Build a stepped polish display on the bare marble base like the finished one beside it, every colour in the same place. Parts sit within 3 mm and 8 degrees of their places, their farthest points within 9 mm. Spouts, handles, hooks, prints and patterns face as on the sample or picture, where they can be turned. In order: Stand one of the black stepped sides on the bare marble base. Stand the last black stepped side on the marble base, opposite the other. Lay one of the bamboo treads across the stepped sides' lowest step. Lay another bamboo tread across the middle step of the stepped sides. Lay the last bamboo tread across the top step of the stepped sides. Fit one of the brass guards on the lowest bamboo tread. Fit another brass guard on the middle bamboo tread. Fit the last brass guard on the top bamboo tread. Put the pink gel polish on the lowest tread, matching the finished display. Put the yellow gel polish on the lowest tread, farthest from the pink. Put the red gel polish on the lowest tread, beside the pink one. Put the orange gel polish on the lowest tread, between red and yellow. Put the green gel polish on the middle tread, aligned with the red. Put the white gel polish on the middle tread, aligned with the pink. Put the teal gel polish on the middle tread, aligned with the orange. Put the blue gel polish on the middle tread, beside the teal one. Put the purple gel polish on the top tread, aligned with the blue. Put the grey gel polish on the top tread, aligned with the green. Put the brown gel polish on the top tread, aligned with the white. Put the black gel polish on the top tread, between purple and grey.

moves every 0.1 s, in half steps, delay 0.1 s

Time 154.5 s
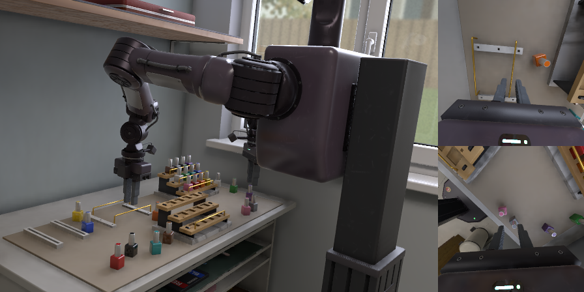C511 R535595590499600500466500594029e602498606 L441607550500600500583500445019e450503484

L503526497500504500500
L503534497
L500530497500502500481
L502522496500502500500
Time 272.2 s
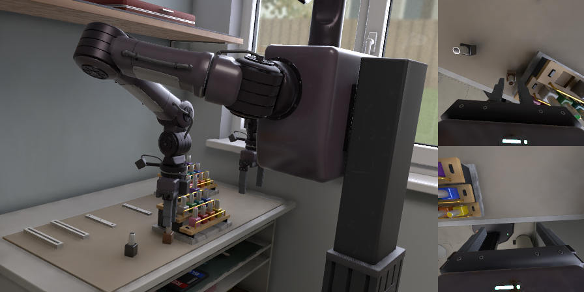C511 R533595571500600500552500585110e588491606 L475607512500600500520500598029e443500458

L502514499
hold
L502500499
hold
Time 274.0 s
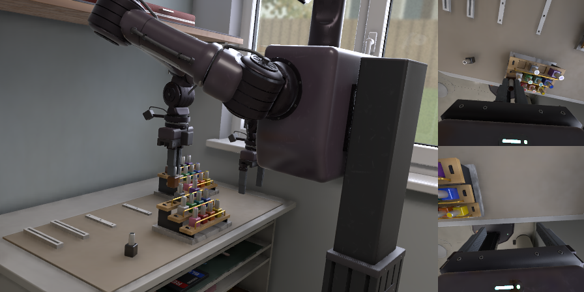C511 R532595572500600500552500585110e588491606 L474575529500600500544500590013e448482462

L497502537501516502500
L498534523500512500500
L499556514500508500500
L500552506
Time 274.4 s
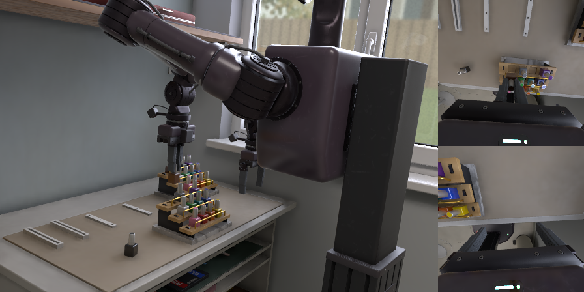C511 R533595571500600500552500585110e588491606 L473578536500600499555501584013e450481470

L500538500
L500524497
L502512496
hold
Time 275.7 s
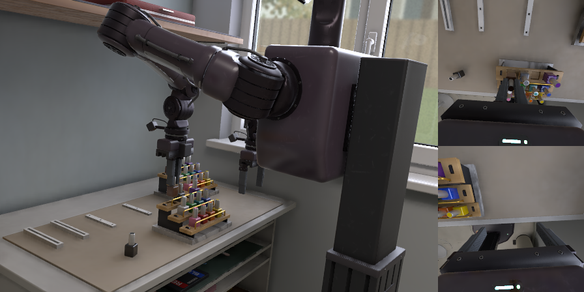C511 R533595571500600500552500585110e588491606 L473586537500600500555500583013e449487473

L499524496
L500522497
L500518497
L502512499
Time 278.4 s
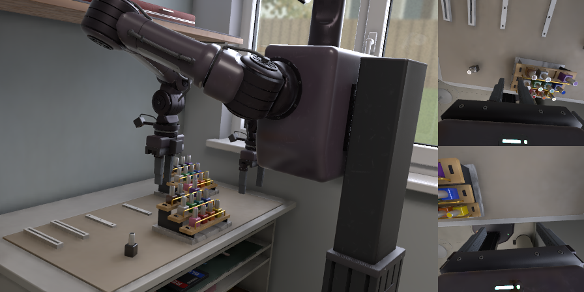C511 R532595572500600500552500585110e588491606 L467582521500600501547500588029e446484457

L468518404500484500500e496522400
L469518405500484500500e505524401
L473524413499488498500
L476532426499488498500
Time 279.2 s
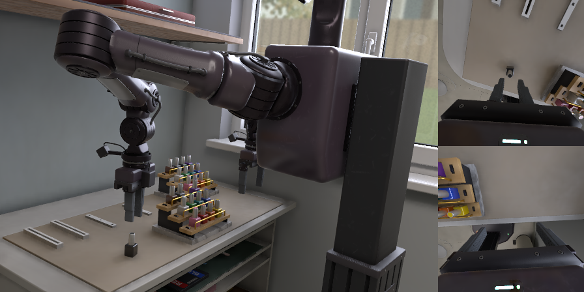C511 R532595571500600500552500585110e588491606 L455597489500600500532500595029e447498422

L502522499e495518504
L502512499e497512503
hold
hold
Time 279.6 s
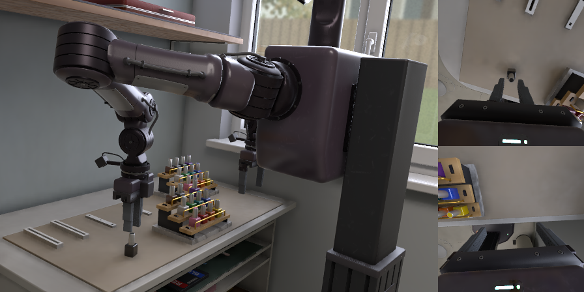C511 R532595571500600500552500585110e588491606 L455602489500600500532500595029e446502422

hold
hold
hold
L504498502
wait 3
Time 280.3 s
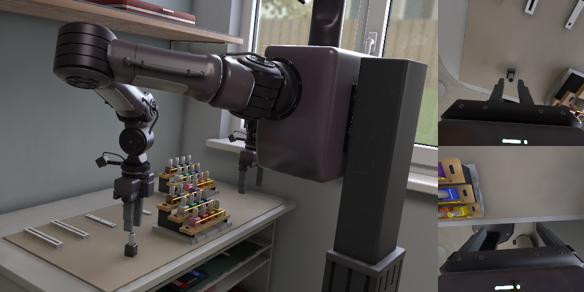C511 R532595571500600500552500585110e588491606 L455602489500600500532500595029e446502423

L502514499
L502530499
L502536499
L500534500501498502480e495526510
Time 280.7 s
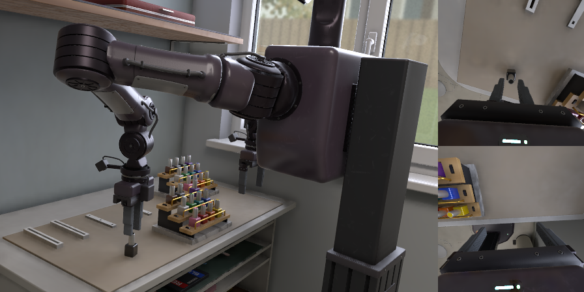C511 R532595571500600500552500585110e588491606 L455605489500600500532500595029e446503424

L502524499e498524501
L503512497
L502502499
hold
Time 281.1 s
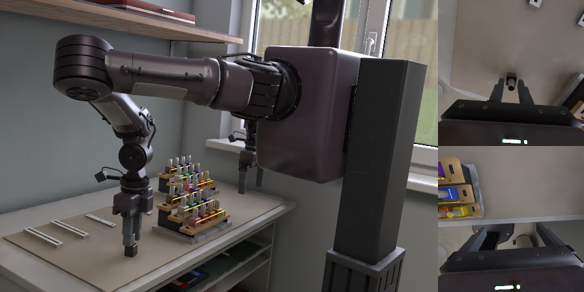C511 R532595571500600500552500585110e588492606 L455611489500600500531500595025e445507424

hold
hold
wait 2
L503480500
L503458500
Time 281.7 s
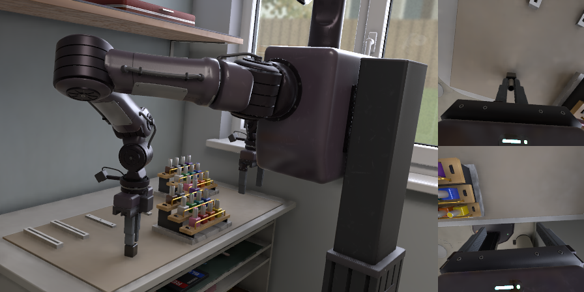C511 R532595571500600500552500585110e588491606 L455611489500600501531500595013e445507424

L502430499
L503408500
L508404512499502498500e503464503
L514410525499504498500e497448521
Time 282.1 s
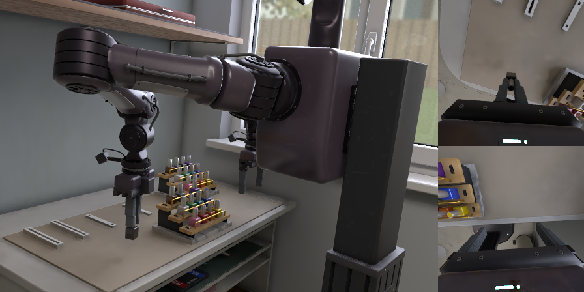C511 R532595571500600500552500585110e588491606 L455597489500600501531499595013e447504420

L522428547500506500500e493436553
L530446566500508500500e490440577
L538460584500510500500e490450599
L543470593500512500500e496450609
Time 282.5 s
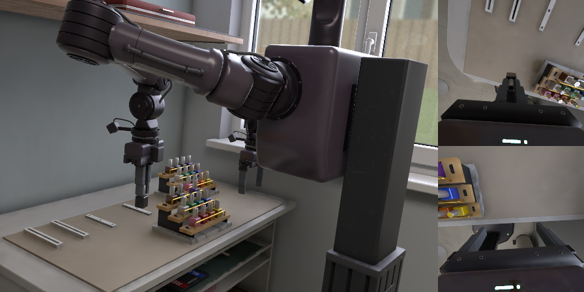C511 R532595571500600500552500585110e588491606 L459581499500600501535500594013e446491429

L544472594500512500500e507450610
L544472594500512500500e514462609
L544474594502512499500e518474601
L543474593502510499500
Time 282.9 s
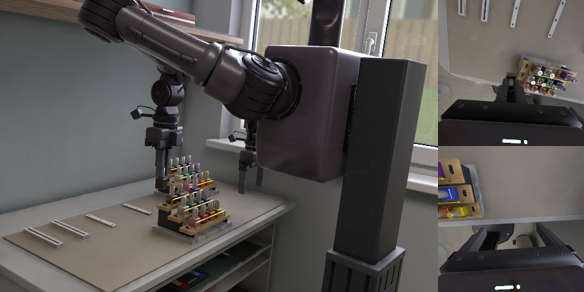C511 R532595571500600500552500585110e588491606 L469575520500600500543501590013e447481453

L541476591501510502500
L541482591501512502500
L537500579502510499500
L529520562502508499500
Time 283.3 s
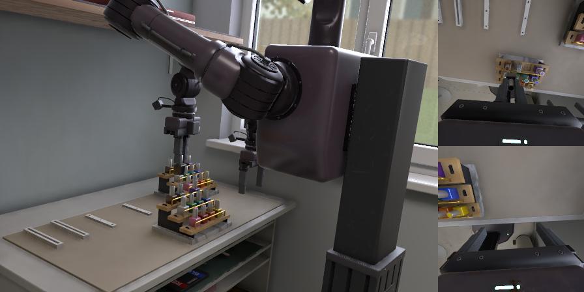C511 R532595571500600500552500585110e588491606 L478570541500600500551500586013e454478474

L520546541503506500500
L511562525501504502500e511530543
L505558512e508526530
L503542503
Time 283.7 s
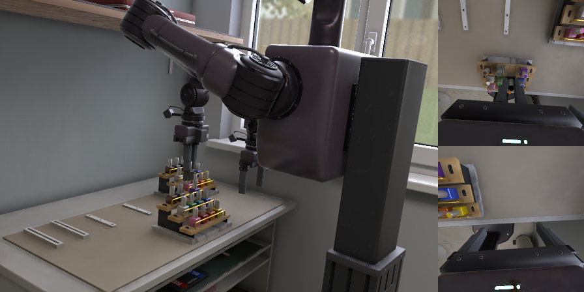C511 R533595572500600500552500585110e588491606 L483579552500600500555500584013e458482487

L500524497
L499512496
L499504496
hold
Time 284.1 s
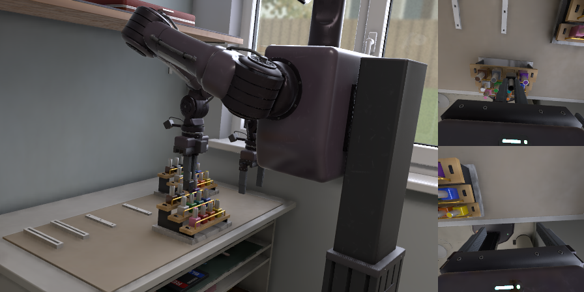C511 R533595572500600500552500585110e588491606 L483586553500600500555500584013e458486489

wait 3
L500498494
L499498493
L499498496
hold
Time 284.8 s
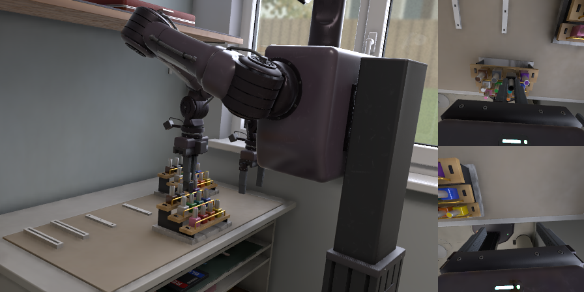C511 R533595572500600500552500585110e588491606 L483586552500600500555500584013e458486489

hold
L500510497
L500522497
L502526496
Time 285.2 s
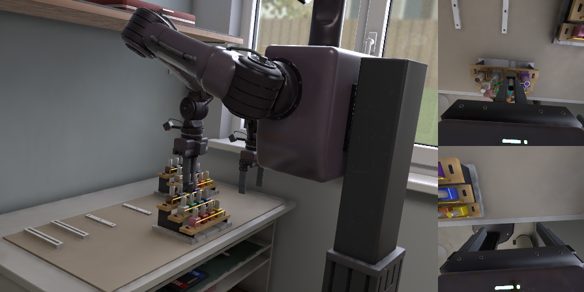C511 R533595572500600500552500585110e588491606 L483588552500600500555500584013e458486489

L502522496
L500516497
L500512497
L500508497
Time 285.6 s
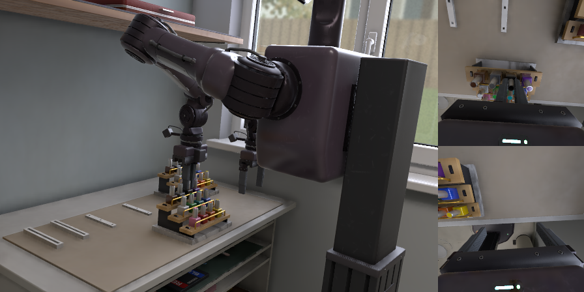C511 R533595572500600500552500585110e588491606 L483592552500600500555500584013e457489490

L500502497
hold
hold
L500500497500500500510
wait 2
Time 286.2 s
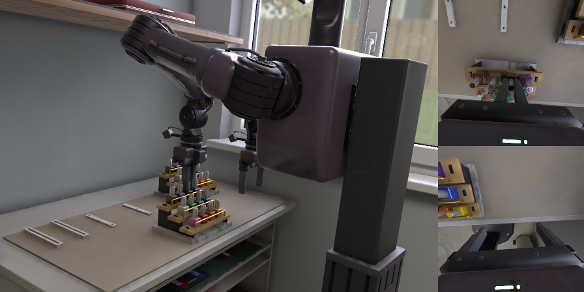C511 R533595572500600500552500585110e588491606 L483593552500600500555500584013e457490490

hold
hold
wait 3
L500484497
L500466497
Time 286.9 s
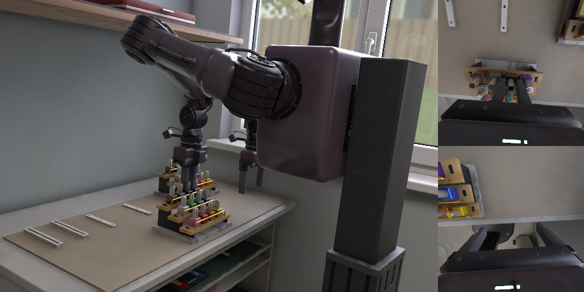C511 R533595572500600500552500585110e588491606 L483593552500600500555500584023e457490490

L498448494
L497440490
L486448480
L475460468500500500540
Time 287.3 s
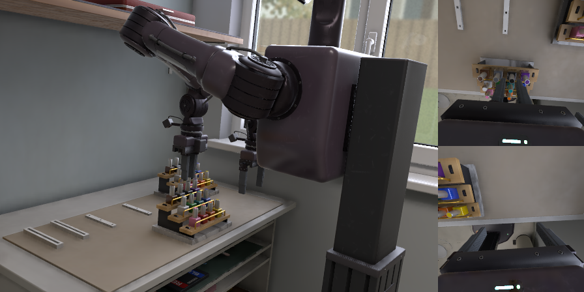C511 R533595572500600500552500585110e588491606 L483583551500600500555500584023e457485487

L460472450499500498540e481478448
L448478437500500497540
L443480430500500500540
L443480430500500500540
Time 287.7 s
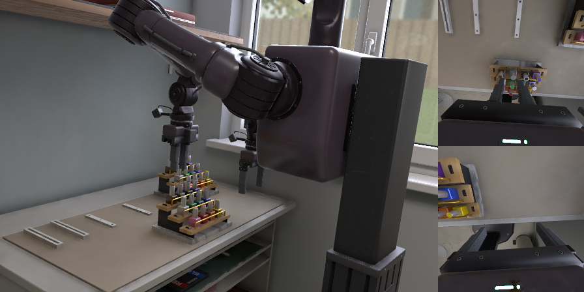C511 R533595572500600500552500585110e588491606 L474576542500600500555499584036e453480475

L453484443500500500540
L465492453500500500540
L480504470498500501538
L488512486
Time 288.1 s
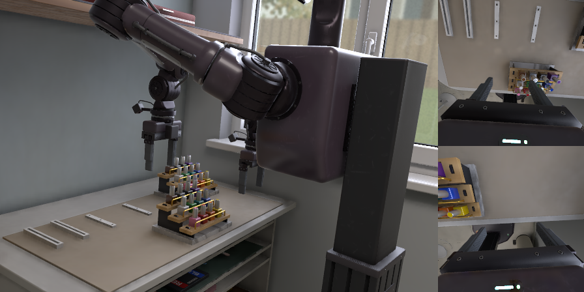C511 R532595571500600500552500585110e588491606 L464573530500600501555499584079e449479460

L495512494
L500508497
hold
hold
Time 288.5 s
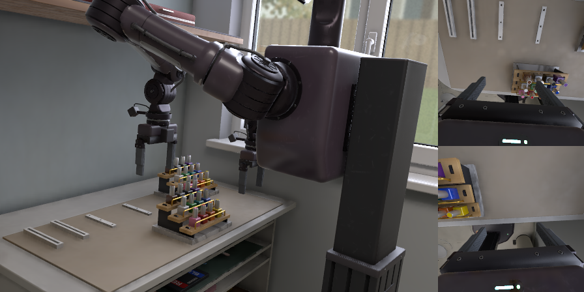C511 R532595572500600500552500585110e588491606 L462575528500600500555500584110e448480459

hold
hold
hold
L502500499
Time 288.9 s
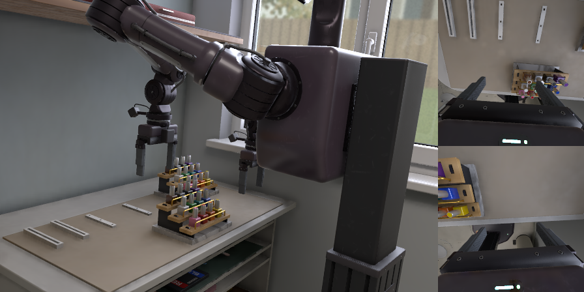C511 R532595571500600500552500585110e588491606 L462576527500600500555500584110e448480459

hold
hold
hold
hold
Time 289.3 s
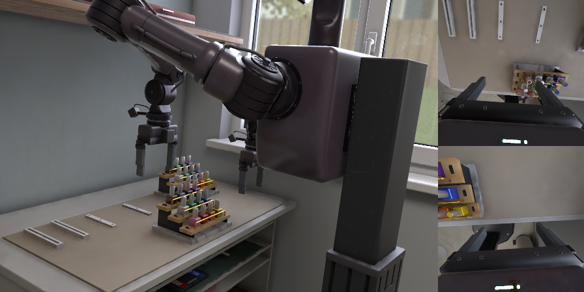C511 R532595571500600500552500585110e588491606 L462576528500600500555500584110e448480459

done
